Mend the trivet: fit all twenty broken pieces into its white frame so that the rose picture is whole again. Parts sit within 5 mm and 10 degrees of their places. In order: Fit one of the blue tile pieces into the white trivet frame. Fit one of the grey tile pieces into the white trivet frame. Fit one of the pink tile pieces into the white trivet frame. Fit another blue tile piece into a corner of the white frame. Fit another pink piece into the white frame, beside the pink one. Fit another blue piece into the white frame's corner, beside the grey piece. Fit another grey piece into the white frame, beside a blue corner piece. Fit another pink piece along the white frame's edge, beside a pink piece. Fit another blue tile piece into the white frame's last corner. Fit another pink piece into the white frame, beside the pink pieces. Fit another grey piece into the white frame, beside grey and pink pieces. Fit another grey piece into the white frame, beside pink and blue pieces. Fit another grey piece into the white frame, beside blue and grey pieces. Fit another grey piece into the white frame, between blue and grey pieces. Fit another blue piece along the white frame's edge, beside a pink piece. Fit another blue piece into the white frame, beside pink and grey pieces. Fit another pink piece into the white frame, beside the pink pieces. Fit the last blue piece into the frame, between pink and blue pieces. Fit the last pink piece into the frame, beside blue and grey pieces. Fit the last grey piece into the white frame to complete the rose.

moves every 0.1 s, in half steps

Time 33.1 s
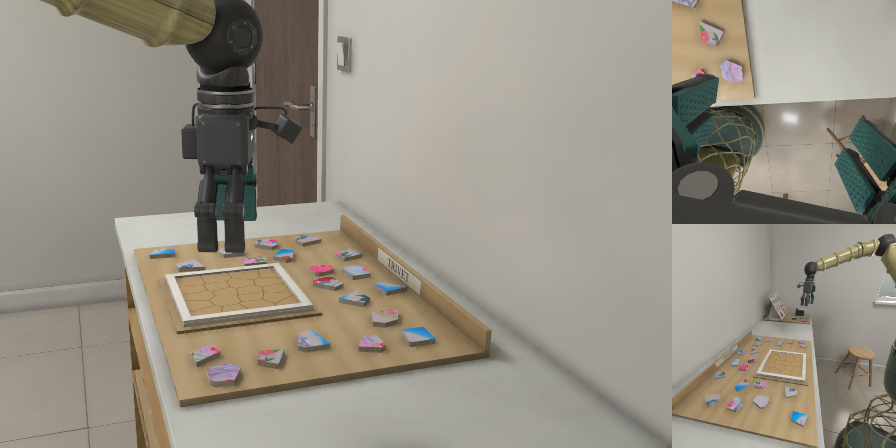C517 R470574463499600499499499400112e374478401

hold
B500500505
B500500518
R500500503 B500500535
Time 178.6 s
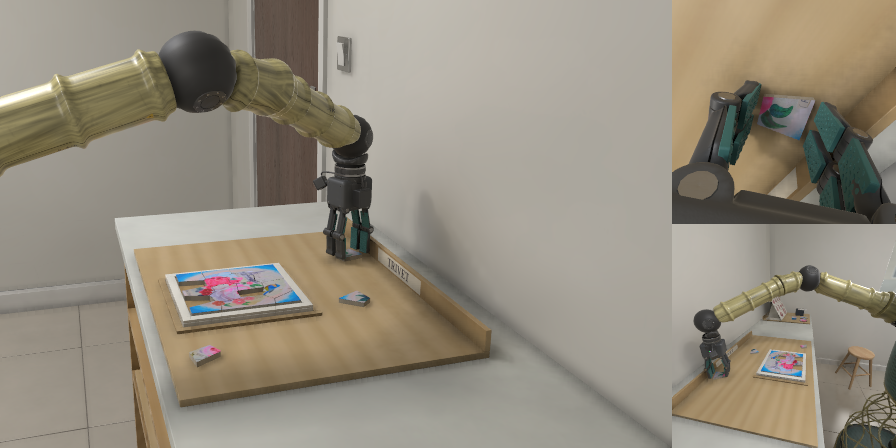C517 R510631623499600499577501564054e451531526

hold
hold
R498498499501500498487
hold
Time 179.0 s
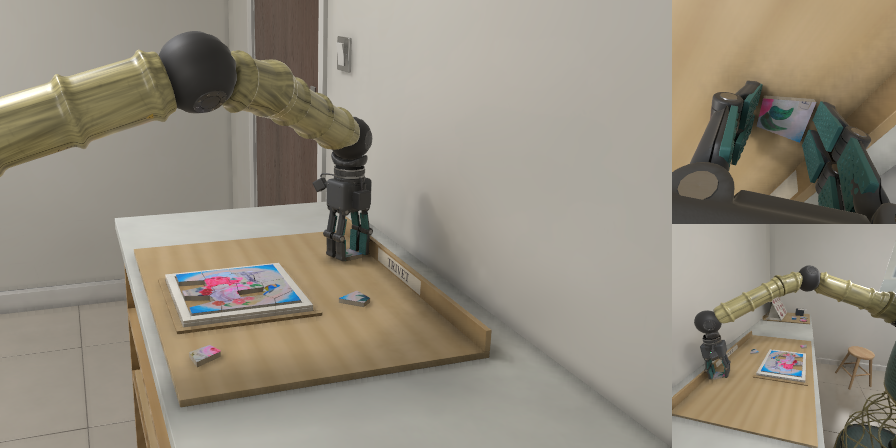C517 R510632622500600500577500564045e451532526

R500500500
hold
hold
R500500500500500500496
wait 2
R500488500
R498476499
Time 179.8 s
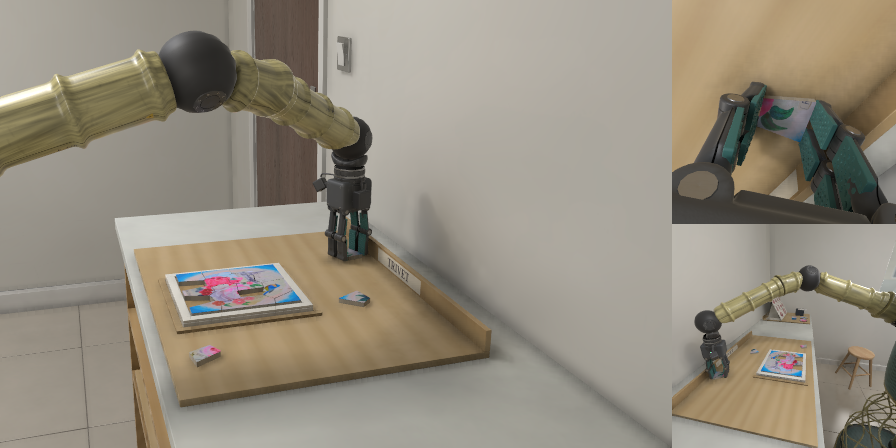C517 R510631622500600500577500564045e451531526

R494460498500504500500
R487454494500514500500
R474458482499536502500e489452478
R456468469499560502500e485438470
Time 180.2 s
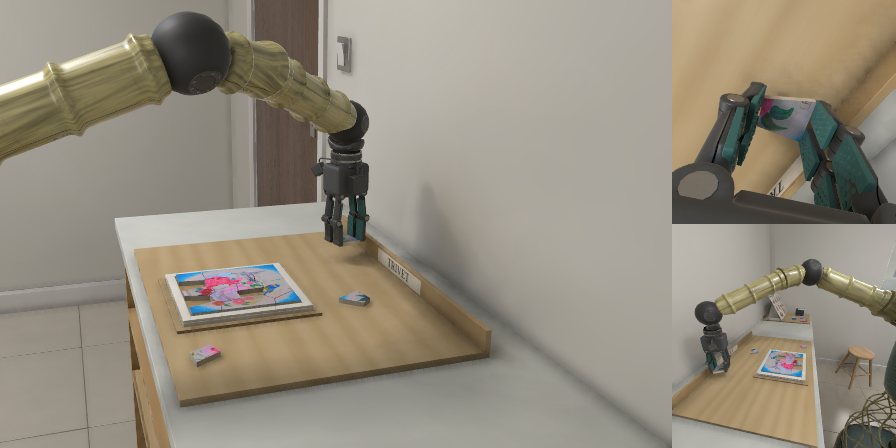C517 R507623621500600500584500554045e449523523

R444482458498578499500e479426468
R436492452500590500500
R430500451499594502500
R430500451499596502500
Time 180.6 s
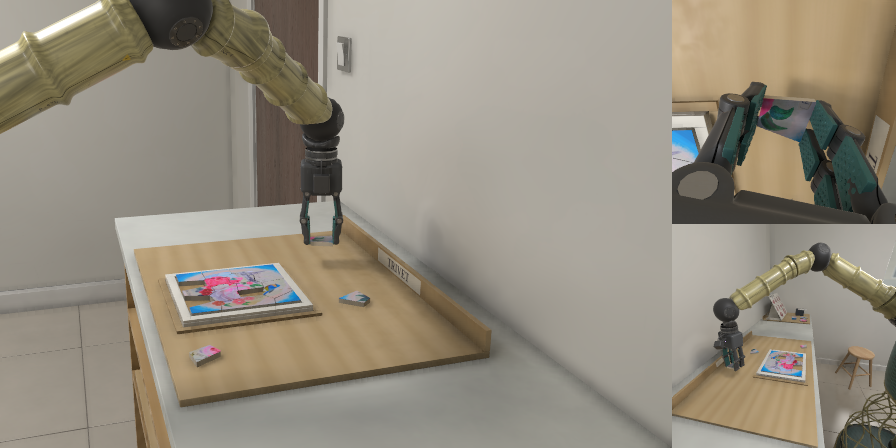C517 R494620611501600499600499493045e443506517

R430500451499596502500
R430498451499596502500e447424499
R431500449499596502500e442428506
R432500450500596500500e435428516
